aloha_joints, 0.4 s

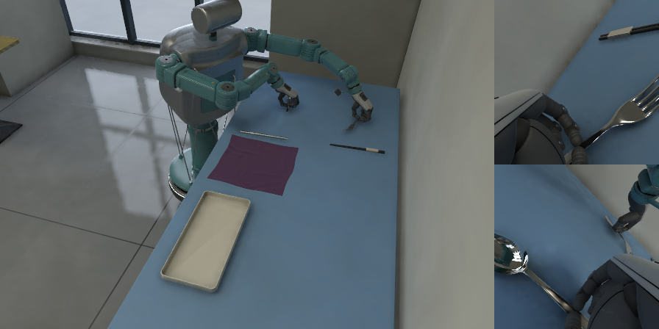R joints 97 -15 -91 89 46 -79 72, 436 216 5, 0 0 -100, 82 58 0, 0, tips 18 36 106, 20 54 106, 6 44 70. L joints 97 46 -80 62 64 -57 33, 731 391 6, 0 0 -100, -98 -19 0, 0, tips 18 -36 105, 21 -53 106, 6 -44 70. Torso joints 148. Base. Camera 1535 -1012 1060, -57 50 -66, 66 75 0
[1.685, 0.798, -1.391, 1.088, 1.109, -0.994, 0.572, 0.00, 0.018, -0.036, 0.105, 0.021, -0.053, 0.106, 0.006, -0.044, 0.070, 1.698, -0.269, -1.583, 1.554, 0.805, -1.379, 1.257, 0.00, 0.018, 0.036, 0.106, 0.020, 0.054, 0.106, 0.006, 0.044, 0.070, 0.148, 0.000, 0.000, 0.000]

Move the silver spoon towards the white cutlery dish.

[1.736, 0.803, -1.369, 1.101, 1.123, -1.064, 0.553, 0.00, 0.018, -0.038, 0.105, 0.019, -0.052, 0.106, 0.006, -0.044, 0.067, 1.748, -0.273, -1.514, 1.563, 0.856, -1.431, 1.230, 0.00, 0.018, 0.038, 0.105, 0.020, 0.053, 0.107, 0.006, 0.044, 0.067, 0.148, 0.000, 0.000, 0.000]
